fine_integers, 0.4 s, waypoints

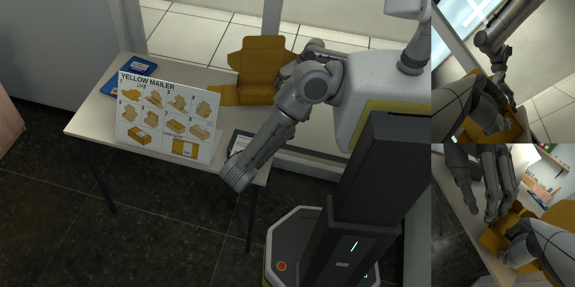R 527 252 826, 2 -7 -100, -22 97 -7, 3, tips 18 48 133, 26 68 134, 7 67 131, -10 65 130. L 436 247 882, 59 -4 -81, -81 5 -59, 30, tips 15 -27 134, 24 -74 135, 7 -74 135, -11 -74 131. Base. Camera -787 406 2090, 61 8 -79, 12 -99 -1
52709,25236,82620,-3533,31076,-1150,343,1821,4767,13252,2566,6790,13440,681,6671,13102,-1048,6532,12962,43578,24735,88216,-18141,19245,-6270,3038,1473,-2713,13397,2446,-7362,13544,670,-7381,13492,-1140,-7434,13116,0,0,0

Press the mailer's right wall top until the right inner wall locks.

52690,25290,82654,-3405,31075,-1183,0,1228,7600,11729,2368,5320,12934,632,5856,12676,-1125,6131,12898,43801,24561,88016,-18190,18749,-6366,3039,1514,-2713,13402,2497,-7287,13545,600,-7412,13523,-1143,-7497,13121,12,8,-2
